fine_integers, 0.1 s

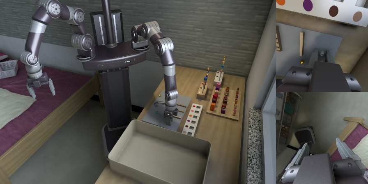R 309 -447 300, 0 0 -100, 0 -100 0, 94. L 460 257 20, 0 0 -100, 77 -64 0, 27. Base. Camera 1321 -139 951, -79 18 -59, 26 97 -4
30884,-44670,30038,-31404,0,29,9400,45993,25715,2045,-28427,-13353,29,2671,0,0,0

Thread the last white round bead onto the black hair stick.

30904,-44657,30036,-31408,-1,15,9400,46054,25679,2042,-28434,-13353,23,0,0,-1,-2
